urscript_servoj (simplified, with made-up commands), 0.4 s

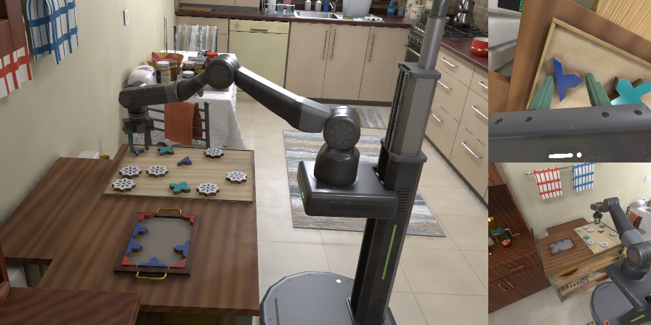R joints 13 77 26 0 77 50, 776 -233 28, 0 0 -100, -89 -45 0, 48. Torso joints 481. Base. Camera 425 1395 787, -3 -90 -44, -100 1 5
servoj([0.2292, 1.3505, 0.4485, 0.0032, 1.3420, 0.8740])
rq_move(144)
set_torso([0.481])
set_base([0.000, 0.000, 0.0000])

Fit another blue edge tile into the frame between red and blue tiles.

servoj([0.2284, 1.3507, 0.4466, 0.0012, 1.3432, 0.8754])
rq_move(186)
